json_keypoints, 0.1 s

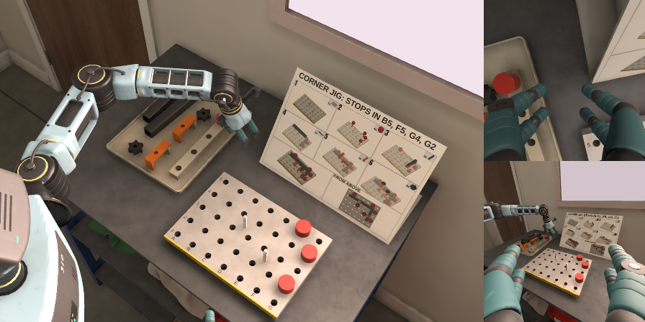R 439 -129 321, 31 94 -15, 95 -32 -2, 112, tips 19 -66 131, 19 66 131, -19 66 131, -19 -66 131. L 528 485 96, 21 13 -97, 50 -87 -1, 44, tips 18 30 131, 19 -30 131, -19 -30 131, -19 30 131. Base. Camera 382 -401 1192, 10 58 -81, 99 -16 0
{"right": {"points": [401.5, -241.2, 338.4, 376.5, -107.6, 322.3, 501.3, -149.4, 319.6], "thumb": [18.6, -65.8, 131.2], "index": [18.6, 65.7, 131.2], "middle": [-18.6, 65.7, 131.2], "ring": [-18.6, -65.7, 131.2]}, "left": {"points": [502.9, 469.9, 211.9, 544.0, 457.6, 95.5, 512.4, 512.8, 95.8], "thumb": [18.3, 30.0, 131.4], "index": [18.6, -29.8, 130.9], "middle": [-18.6, -30.0, 131.3], "ring": [-18.6, 29.8, 131.3]}, "base": [0.0, 0.0, 0.000]}

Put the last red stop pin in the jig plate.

{"right": {"points": [401.3, -241.2, 338.4, 376.4, -107.6, 322.2, 501.2, -149.5, 319.6]}, "left": {"points": [478.9, 532.0, 206.7, 522.5, 525.7, 90.5, 483.6, 576.8, 90.9], "index": [18.6, -30.4, 131.7], "middle": [-18.6, -30.8, 131.3], "ring": [-18.6, 29.7, 131.3]}}
